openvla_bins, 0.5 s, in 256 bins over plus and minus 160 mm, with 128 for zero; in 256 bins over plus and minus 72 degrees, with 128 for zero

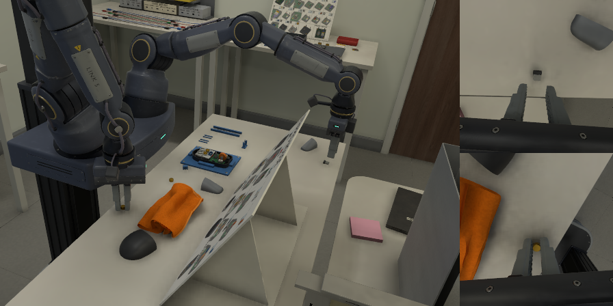R -255 123 958, -8 87 49, -98 1 -18, 11. L 308 -5 1206, -7 87 49, 41 -43 81, 26. Base. Camera 1413, 7 -87 -49

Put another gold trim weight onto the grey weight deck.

153 75 138 126 149 140 1 128 128 128 128 128 128 60 128 128 128
